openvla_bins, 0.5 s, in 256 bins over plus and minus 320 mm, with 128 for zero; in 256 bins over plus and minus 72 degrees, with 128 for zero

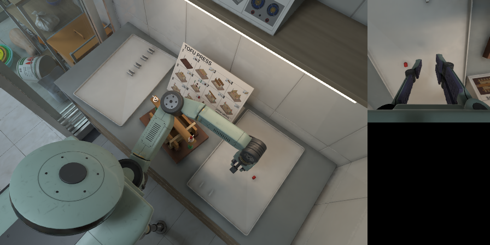R 255 198 1111, -2 39 92, -65 -71 29, 32. Base. Camera 1212, 1 -39 -92

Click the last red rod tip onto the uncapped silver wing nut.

158 150 140 128 129 130 69 128 128 128
